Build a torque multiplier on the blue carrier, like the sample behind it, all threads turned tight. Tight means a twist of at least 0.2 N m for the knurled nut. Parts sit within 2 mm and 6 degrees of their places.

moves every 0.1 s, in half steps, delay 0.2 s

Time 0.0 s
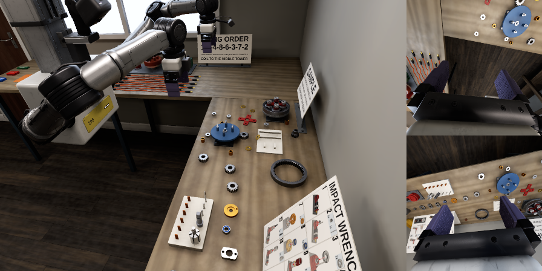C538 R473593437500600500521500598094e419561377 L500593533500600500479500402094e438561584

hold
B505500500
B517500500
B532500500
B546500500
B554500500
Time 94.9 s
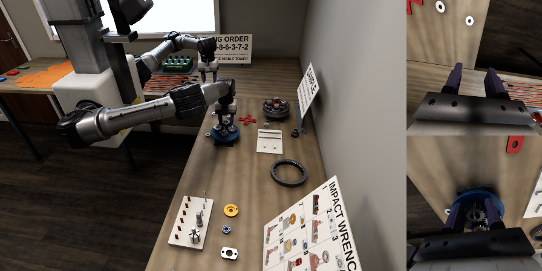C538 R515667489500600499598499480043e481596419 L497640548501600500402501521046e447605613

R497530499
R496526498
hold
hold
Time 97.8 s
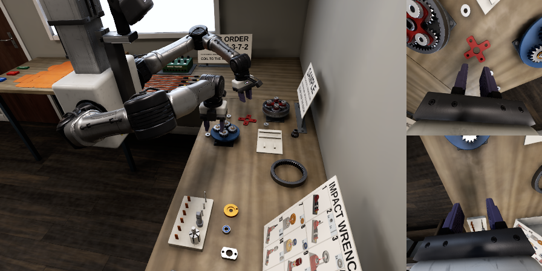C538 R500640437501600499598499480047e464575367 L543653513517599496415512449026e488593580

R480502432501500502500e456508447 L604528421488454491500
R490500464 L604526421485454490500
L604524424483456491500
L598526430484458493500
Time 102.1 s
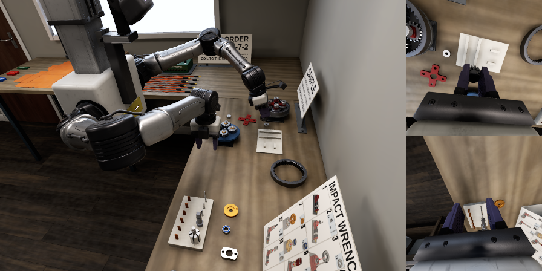C538 R494640416500600500598500480047e451577349 L555651477534594494484500401020e501589550

L383506503501490502500
L385514503500490500500e492486507
L406520503500492500500
L437526500500494500500
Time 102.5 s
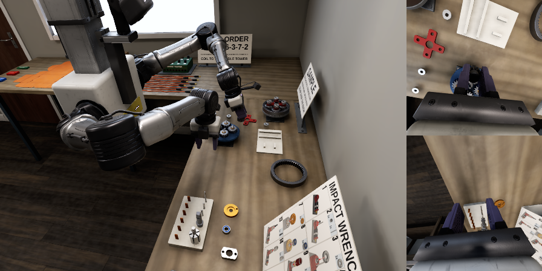C538 R494640416500600500598500480047e451577349 L532651478534594497491500400020e498585556

L467524499
L486514499
L497506499
hold
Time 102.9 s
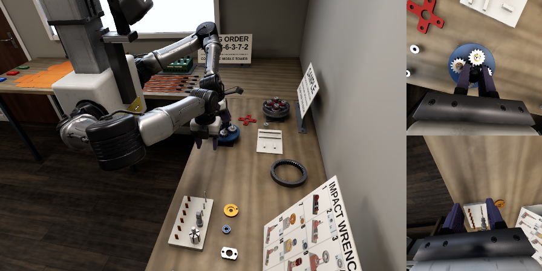C538 R494640416500600500598500480047e451577349 L515656478535594499496500400020e498585556

hold
hold
L500504500500498500500
L500512500
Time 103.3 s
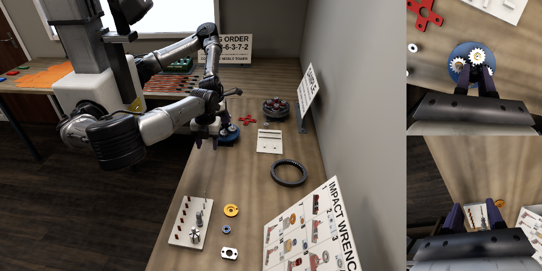C538 R494640416500600500598500480047e451577349 L514657478535594499496500400020e498585556

L500518500
L499520503
L499522503
L500522500
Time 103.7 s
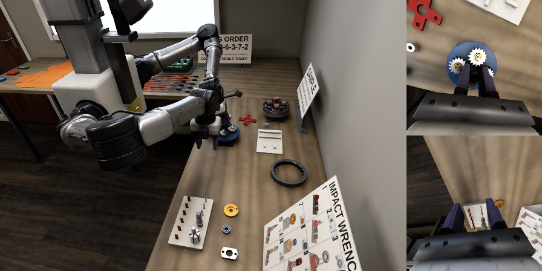C538 R494640416500600500598500480047e451577349 L514660478535594499497500400020e499587555

L500520500
L500514500
L500506500
hold
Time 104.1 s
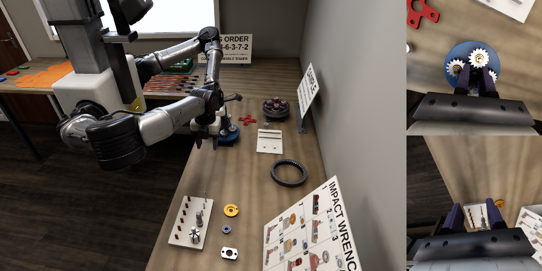C538 R494640416500600500598500480047e451577349 L514664479535594499497500400020e500590555

hold
L500502500500500500510
L500502500498500501505
hold
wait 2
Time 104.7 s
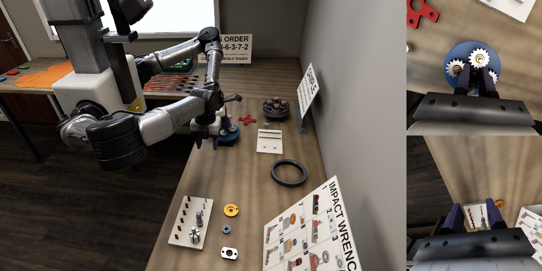C538 R494640416500600500598500480047e451577349 L514664478535594499497500400020e500590555

hold
R512504500502502499531 L500492500
R533510501505504497500 L500480500e495478499
R563520504512508493500 L501454506501500502500e487466510
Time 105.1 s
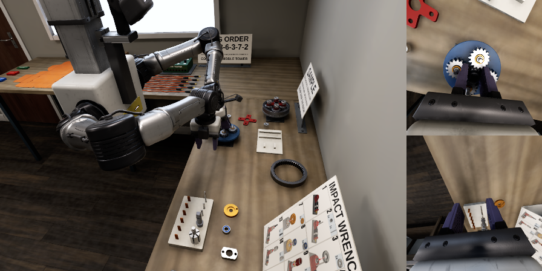C538 R494640416500600500598500480047e451577349 L514665478534594498497499400025e500591555

R590528506517512490500 L502426515e478458525
R605536507521514488500 L505408527500500504500e469456542
R609536507523514488500 L506406541501500506500e462458553
R611536506523514488500 L507428561501500509500e458476570
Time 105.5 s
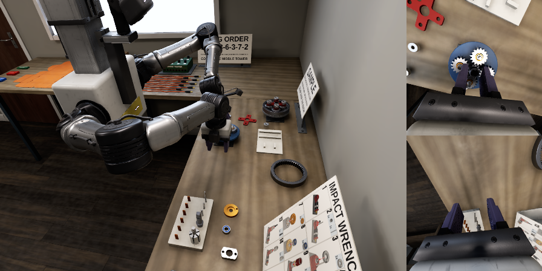C538 R506644416504600507597498474053e454582350 L514655480534594499497500400025e497584557

R613536505523514488500 L509462588499500514500e452502587
R611536506523514488500 L510488610501500518500e448524599
R609536507524514490500 L511500619501500518500e443532595
R609534507524514490500 L513502618501500518500e440534587
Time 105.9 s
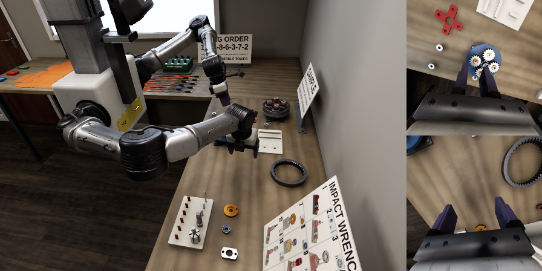C538 R530652417514596523593495464078e462593355 L516640493527596499497499400025e488579572

R614534506524514490500 L513502618501500518500e440534578
R609534507523512491500 L512500617502500520500e442534567
R604534505523512491500 L512500617502500520500e446534558
R585534505519510493500 L510502606500498516500e454530544
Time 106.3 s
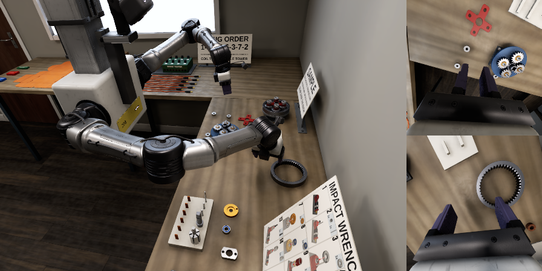C538 R553659418523590537589497454078e470606365 L519640518514599499497500400025e476587591

R554530505514508496500 L507502582500498512500
R527524502 L504500554501500509500
L502498522
hold
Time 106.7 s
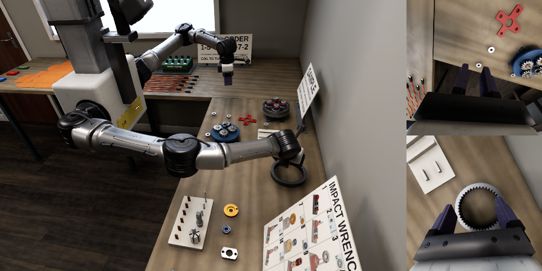C538 R570666420529583548585500448078e478618381 L521641540502600499497499400025e466593602

hold
hold
R500512500502500499500
R502524499
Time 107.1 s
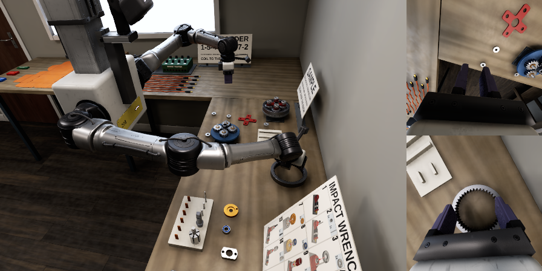C538 R572668419529583548585500447078e478619383 L521640543500600500497500400025e465594602

R502534499501500497500
R503536501
R500528500
R500518500500500500516
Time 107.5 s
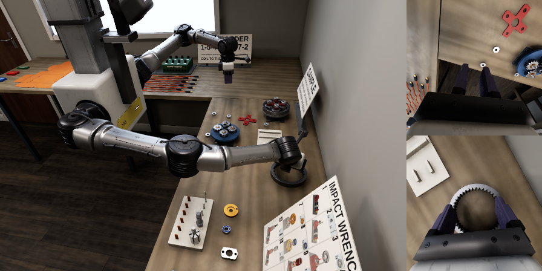C538 R572672419530582549585500447078e478622384 L521640543500600500497500400025e465594602

hold
hold
hold
hold
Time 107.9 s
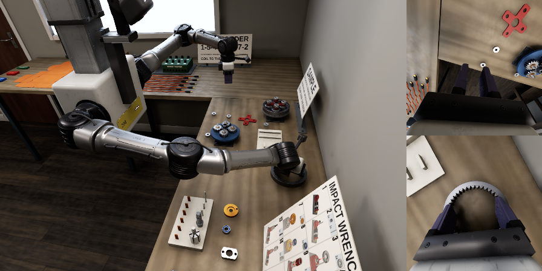C538 R572676419531582548585499447078e478625385 L521640543500600500497500400025e465594602

R500500500
hold
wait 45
R500488500
R498472504
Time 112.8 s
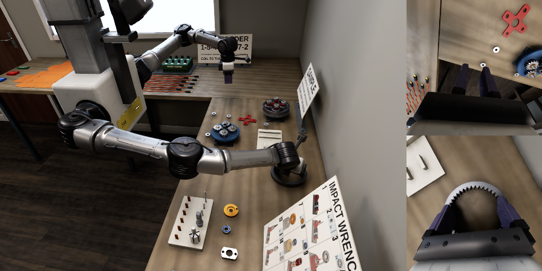C538 R572676419531582549585500447085e478625385 L521640543500600500497500400025e465594602

R485448518500504500500
R471430534500508500500
R451424550500512500500
R439424565498512501500
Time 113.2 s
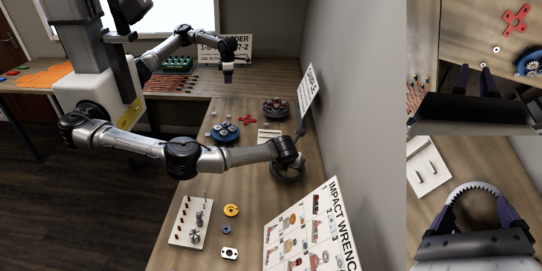C538 R570670422531582548584500446085e477621381 L521640543500600500497500400025e465594602

R433430571498514501500
R431438576500514500500
R426460579500516500500e491422501
R422480584500516500500e497426518
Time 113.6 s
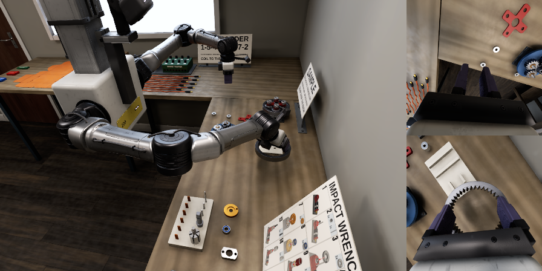C538 R557655436536582543578499437085e474606371 L521640543500600500497500400025e465594602

R418492589501516502500e499426533
R418494589501518502500e502436543
R419496586500518500500e504442554
R419496586500518500500
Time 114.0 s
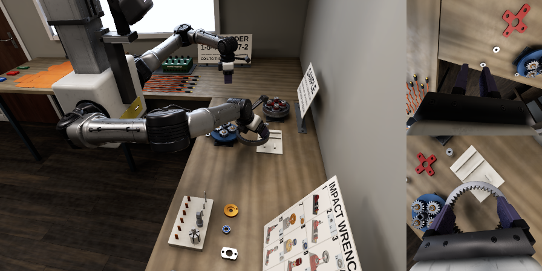C538 R540652454541582539570499428085e473590374 L521640543500600500497500400025e465594602

R420496588503518501500
R422498584503516501500
R440500564502512499500
R462502542500508500500
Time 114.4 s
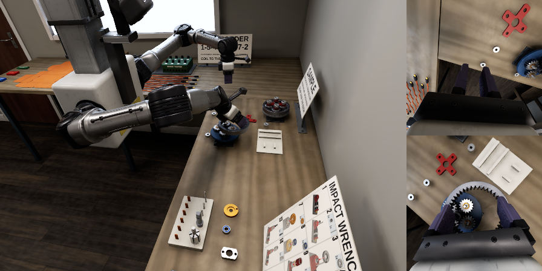C538 R522652473546582534559499419085e474580386 L521640543500600500497500400025e465594602

R483504518500506500500
R494502506
hold
hold
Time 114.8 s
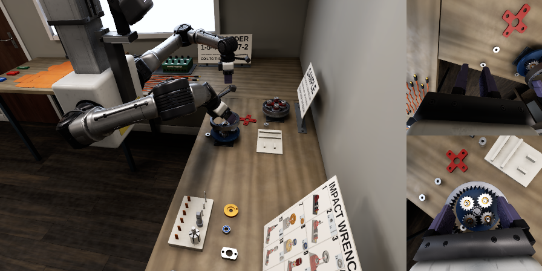C538 R515653481549582531554499416085e476580394 L521640543500600500497500400025e465594602

hold
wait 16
R500504500
R500512500e502504503
R499524498500498500500e505512504
